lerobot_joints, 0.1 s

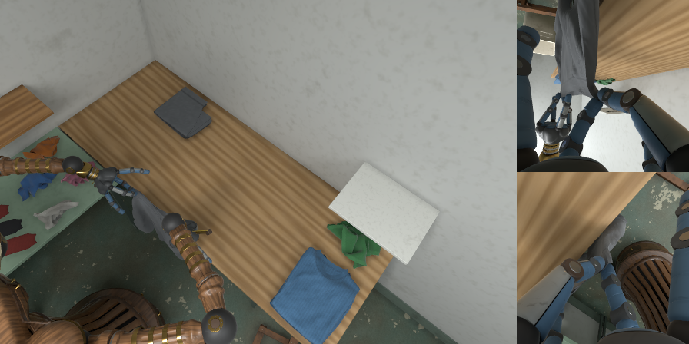R joints 47 100 -98 122 -94 76 79, 605 -161 1004, 13 0 -99, -99 6 -13, 0, tips 0 -9 181, 129 0 171, 1 7 182, -115 0 177. L joints 84 77 -102 128 -88 36 111, 602 203 1003, 40 -70 -58, 40 71 -58, 0, tips 0 3 178, 116 0 177, -2 -15 176, -116 0 177. Torso joints 323. Base. Camera 364 -648 2520, 41 28 -87, 64 -76 6
{"right_j1.pos": 47.3, "right_j2.pos": 99.8, "right_j3.pos": -98.3, "right_j4.pos": 122.2, "right_j5.pos": -93.8, "right_j6.pos": 75.9, "right_j7.pos": 79.0, "right_grip.pos": 0, "right_thumb_x.pos": 0.0, "right_thumb_y.pos": -9.3, "right_thumb_z.pos": 180.8, "right_index_x.pos": 129.1, "right_index_y.pos": 0.0, "right_index_z.pos": 171.1, "right_middle_x.pos": 0.7, "right_middle_y.pos": 7.4, "right_middle_z.pos": 182.4, "right_ring_x.pos": -115.0, "right_ring_y.pos": 0.0, "right_ring_z.pos": 177.0, "left_j1.pos": 83.7, "left_j2.pos": 77.4, "left_j3.pos": -102.1, "left_j4.pos": 127.9, "left_j5.pos": -87.7, "left_j6.pos": 36.5, "left_j7.pos": 110.9, "left_grip.pos": 0, "left_thumb_x.pos": 0.0, "left_thumb_y.pos": 3.3, "left_thumb_z.pos": 177.9, "left_index_x.pos": 115.6, "left_index_y.pos": 0.0, "left_index_z.pos": 177.1, "left_middle_x.pos": -1.5, "left_middle_y.pos": -15.4, "left_middle_z.pos": 176.4, "left_ring_x.pos": -115.6, "left_ring_y.pos": -0.1, "left_ring_z.pos": 176.9, "t1.pos": 322.8, "forward.pos": 0.0, "left.pos": 0.0, "turn_left.pos": 0.0}

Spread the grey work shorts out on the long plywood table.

{"right_j1.pos": 47.0, "right_j2.pos": 99.5, "right_j3.pos": -98.8, "right_j4.pos": 121.5, "right_j5.pos": -94.3, "right_j6.pos": 75.6, "right_j7.pos": 78.7, "right_grip.pos": 0, "right_thumb_x.pos": 0.0, "right_thumb_y.pos": 25.8, "right_thumb_z.pos": 154.2, "right_index_x.pos": 129.3, "right_index_y.pos": 0.0, "right_index_z.pos": 170.5, "right_middle_x.pos": -0.4, "right_middle_y.pos": -45.5, "right_middle_z.pos": 139.9, "right_ring_x.pos": -115.1, "right_ring_y.pos": 0.0, "right_ring_z.pos": 176.9, "left_j1.pos": 83.0, "left_j2.pos": 77.6, "left_j3.pos": -102.4, "left_j4.pos": 127.1, "left_j5.pos": -88.1, "left_j6.pos": 36.7, "left_j7.pos": 111.8, "left_grip.pos": 0, "left_thumb_x.pos": 0.0, "left_thumb_y.pos": -25.9, "left_thumb_z.pos": 154.9, "left_index_x.pos": 115.5, "left_index_y.pos": 0.0, "left_index_z.pos": 177.2, "left_middle_x.pos": 0.3, "left_middle_y.pos": 23.3, "left_middle_z.pos": 146.9, "left_ring_x.pos": -115.3, "left_ring_y.pos": -0.1, "left_ring_z.pos": 177.1, "t1.pos": 322.8, "forward.pos": -0.1, "left.pos": 0.0, "turn_left.pos": 0.0}
